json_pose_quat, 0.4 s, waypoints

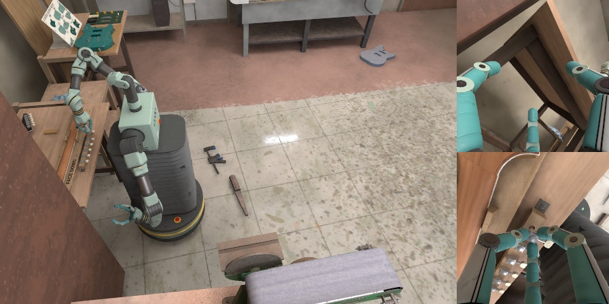R 382 -98 918, 0 0 -100, -100 -1 0, 16, tips 0 -15 146, 14 7 146, -15 8 147. L 226 321 629, 82 -1 57, -57 -6 82, 104, tips 0 60 146, 52 -30 147, -52 -30 147. Base. Camera -398 1419 2339, -4 -66 -75, -100 9 -3
{"right": {"position": [0.382, -0.098, 0.918], "rotation": [0.001, -0.712, 0.702, 0.000], "gripper": 0.016, "thumb": [0.000, -0.015, 0.146], "index": [0.014, 0.007, 0.146], "middle": [-0.015, 0.008, 0.147]}, "left": {"position": [0.226, 0.321, 0.629], "rotation": [0.608, 0.344, 0.315, 0.642], "gripper": 0.104, "thumb": [0.000, 0.060, 0.146], "index": [0.052, -0.030, 0.147], "middle": [-0.052, -0.030, 0.147]}, "base": [0.000, 0.000, 0.000]}

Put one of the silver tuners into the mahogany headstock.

{"right": {"position": [0.405, -0.134, 0.956], "rotation": [0.000, -0.763, 0.647, 0.000], "gripper": 0.001, "thumb": [0.000, -0.007, 0.142], "index": [0.004, 0.002, 0.141], "middle": [-0.002, 0.001, 0.140]}, "left": {"position": [0.225, 0.321, 0.629], "rotation": [0.608, 0.344, 0.316, 0.642]}}
